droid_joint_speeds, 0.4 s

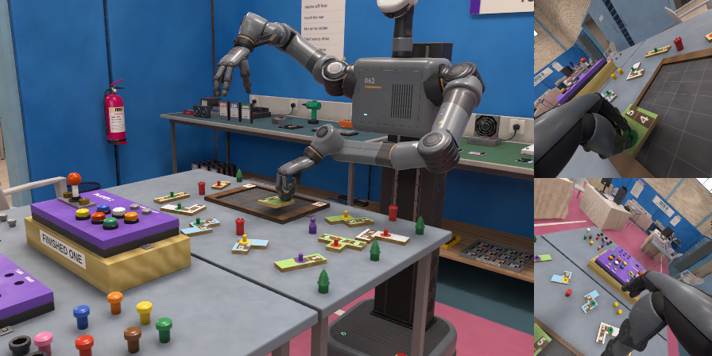R joints 49 122 -30 132 101 -58 41, 490 -333 389, 0 0 -100, 100 0 0, 96, tips 17 -13 122, 29 106 123, 6 107 125, -13 40 67. L joints 54 19 -87 109 10 -70 77, 416 -187 65, 9 -9 -99, -82 56 -12, 0, tips 16 -39 124, 25 -59 126, 6 -49 122, -14 -43 56. Torso joints 644. Base. Camera 1618 741 511, -74 -62 -25, -64 77 0

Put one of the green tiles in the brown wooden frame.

[0.00, 0.00, 0.00, 0.00, 0.00, 0.01, 0.00, 0.00, 0.000, 0.000, 0.000, 0.000, 0.000, 0.000, 0.000, 0.000, 0.000, 0.000, 0.000, 0.000, -0.08, -0.03, -0.03, -0.08, -0.11, -0.02, 0.20, 1.00, 0.000, 0.000, 0.000, 0.000, 0.000, 0.000, 0.000, 0.000, 0.000, 0.000, 0.000, 0.000, 0.002, 0.000, 0.000, 0.000]
